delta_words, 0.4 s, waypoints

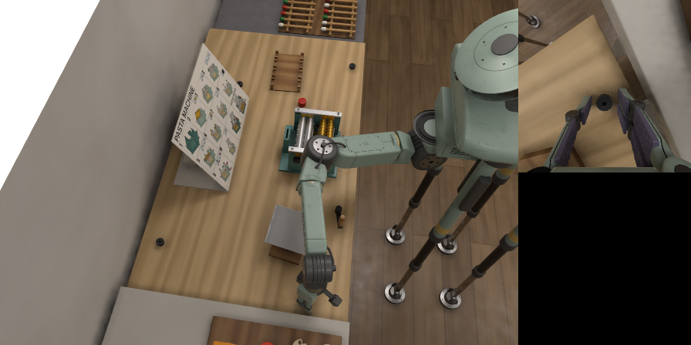R 121 1366 418, 0 100 0, -63 0 -77, 42. Base. Camera 1387, -2 85 53, 100 2 0

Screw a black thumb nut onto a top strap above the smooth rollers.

R up 1 close 42 B500500500
